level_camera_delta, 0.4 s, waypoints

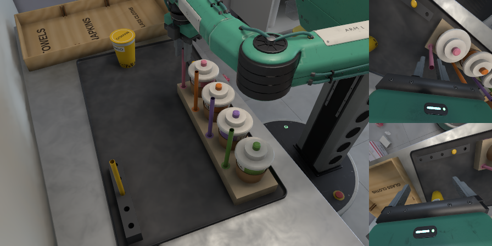R -45 561 1014, 0 100 0, 30 0 -95, 109. L -9 589 777, 0 100 0, 68 0 -73, 28. Camera 1516, 0 76 65, 100 1 0

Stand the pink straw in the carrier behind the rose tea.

R500500500 L513441481500500500553
